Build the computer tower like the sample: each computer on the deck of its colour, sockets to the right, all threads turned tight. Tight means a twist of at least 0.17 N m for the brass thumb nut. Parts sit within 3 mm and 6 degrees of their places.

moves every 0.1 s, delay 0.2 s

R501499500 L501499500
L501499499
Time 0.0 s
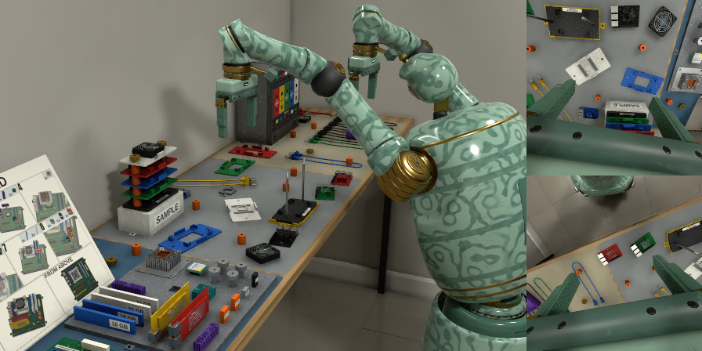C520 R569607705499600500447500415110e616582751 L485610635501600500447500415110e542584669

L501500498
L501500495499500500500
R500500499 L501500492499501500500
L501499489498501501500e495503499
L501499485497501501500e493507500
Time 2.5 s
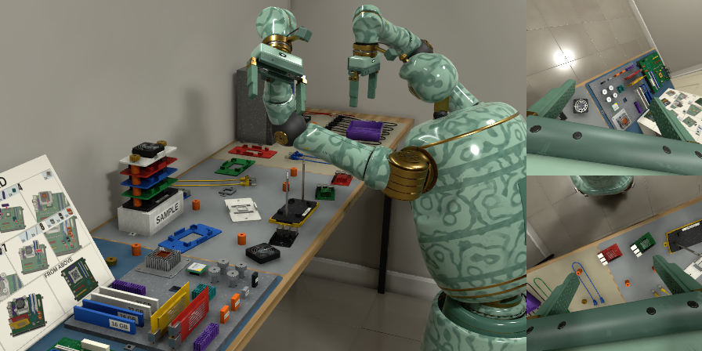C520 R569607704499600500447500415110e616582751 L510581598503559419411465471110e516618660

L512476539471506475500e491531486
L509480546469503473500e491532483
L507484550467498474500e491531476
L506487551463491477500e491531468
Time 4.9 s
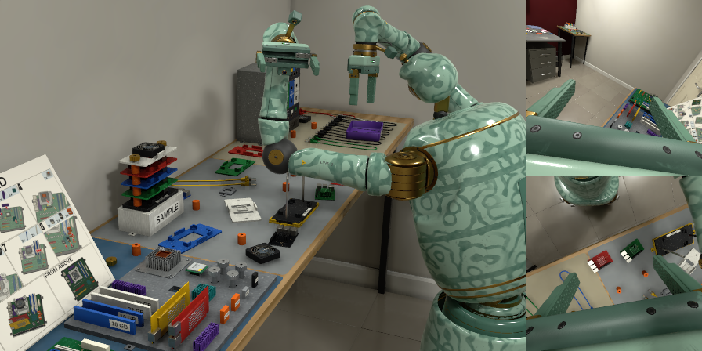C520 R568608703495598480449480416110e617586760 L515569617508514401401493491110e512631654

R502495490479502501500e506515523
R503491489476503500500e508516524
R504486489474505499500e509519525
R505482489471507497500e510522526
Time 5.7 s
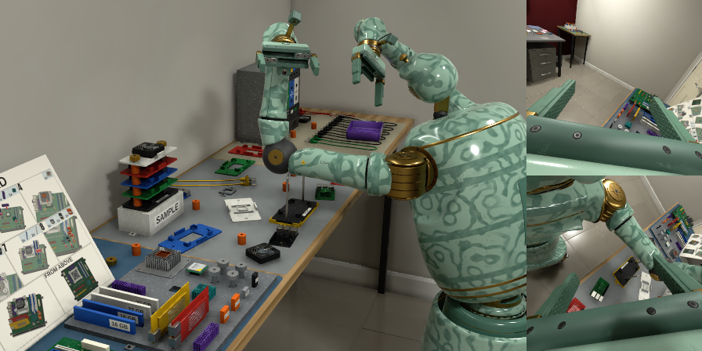C520 R571597696488558419437433462110e625602780 L515569617508514401401493491110e512631654

R505457513460512483500e521530524
R502457522459512480500e523530522
R499457532458512478500e526532521
R495461542456512475500e528533519
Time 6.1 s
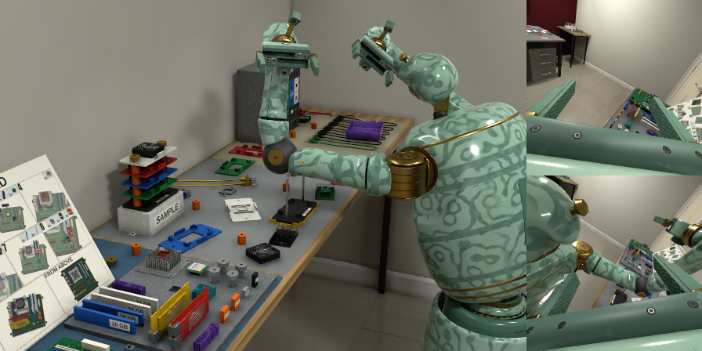C520 R573579701479507403419443514110e634614790 L515569617508513401401493491110e512631654

R492468551455512472500
R488478559455512469500
R485491564455511468500
R483505569454511467500
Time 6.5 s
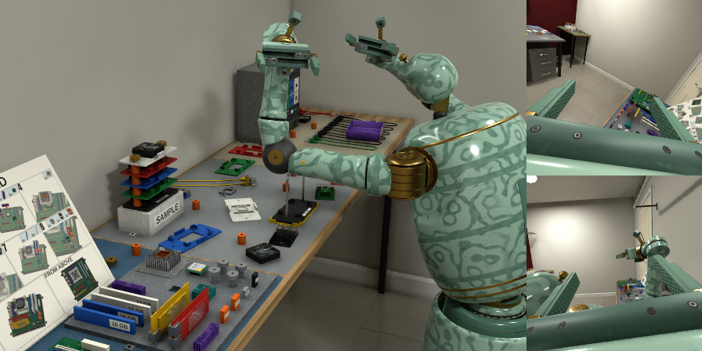C520 R571565722454460420413501549110e647627797 L515569617508513401401493491110e512631654

R483520570455511466500
R486536568456512465500
R489551564457513465500e538519500
R495563559459514466500e536519498
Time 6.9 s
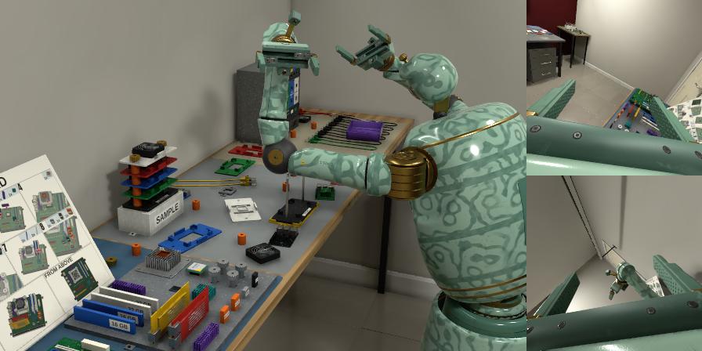C520 R564573752421452463440571537110e664637800 L515569617508513401401493491110e512631654

R504559559465517470500e534512496
R515542565474521475500e531505495
R524529565483521478500e529503495
R530525557488518479500e527500494
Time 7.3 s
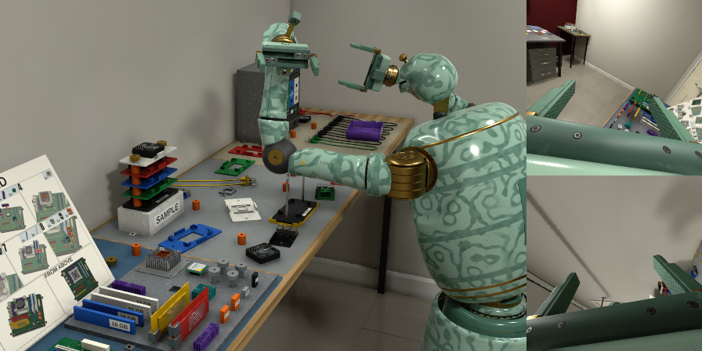C520 R566596779402482505482598499110e679642798 L515569617508513401401493491110e512631654

R537538558487517476500e531498491
R551565572482522469500e543496486
R567584576479525464500e549490481
R579581564479525463500e548481478
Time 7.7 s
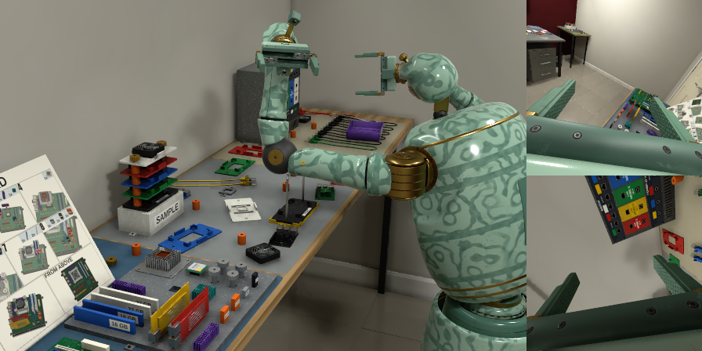C520 R583615807408522532516596477110e694642794 L515569617508514401401493491110e512631654

R587568546481522464500e540472476
R588552529483519466500e532470478
R584537516484516468500e523468480
R579524506485513470500e517465481
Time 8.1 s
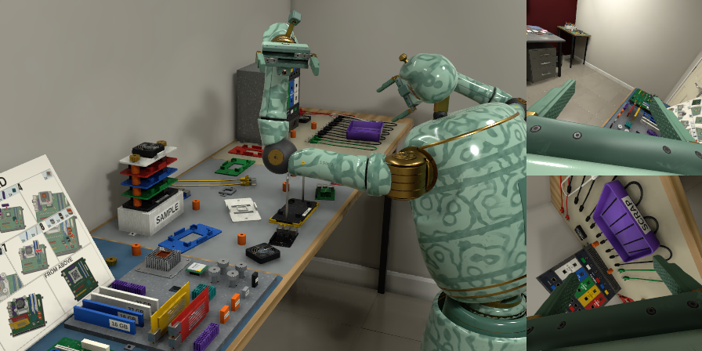C520 R618645827445572542545568442110e712631784 L515569617508513401401493491110e512631654

R570513499487510473500e511465483
R562503495489509475500
R551495492490507479500
R542491491491505481500
